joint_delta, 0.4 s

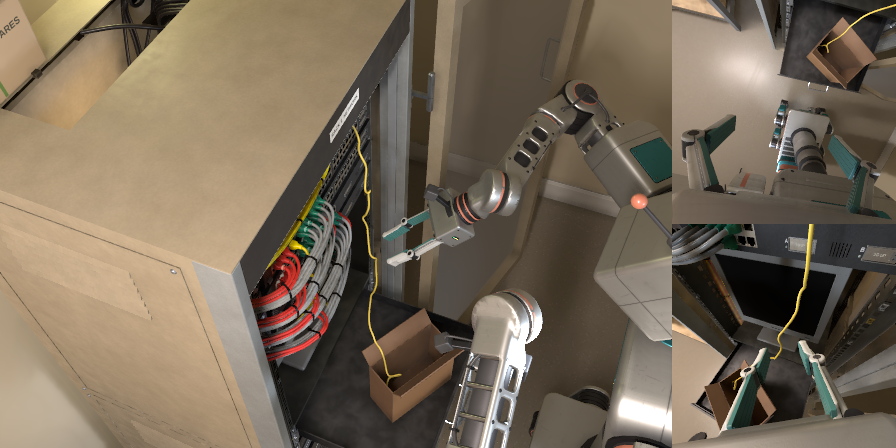R joints 118 36 -89 116 89 -81 -102, 641 -69 398, 70 31 -65, 50 -86 13, 50. L joints 133 45 -75 119 -102 141 -150, 358 218 468, 0 0 -100, 0 -100 0, 144. Torso joints 210. Camera 319 782 1645, 29 -54 -79, -91 -41 -6

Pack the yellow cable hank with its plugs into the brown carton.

R458469489458439528488500
